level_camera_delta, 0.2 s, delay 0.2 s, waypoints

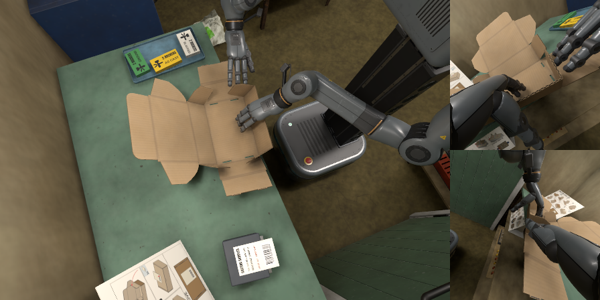R 42 836 579, 0 99 -16, 4 -16 -99, 27, tips 58 103 74, 33 140 100, 6 153 102, -22 144 97. L 95 840 383, -8 100 4, 93 6 35, 96, tips 17 13 122, 29 -106 123, 6 -101 125, -18 -107 121. Base. Camera 1657, -1 96 29, 100 1 0

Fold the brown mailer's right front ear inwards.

R472485444515461502501t500500500i500503496m500500500r500500500 L505514500503500494490t500499500i500500500m500514502r500501500 B500500500
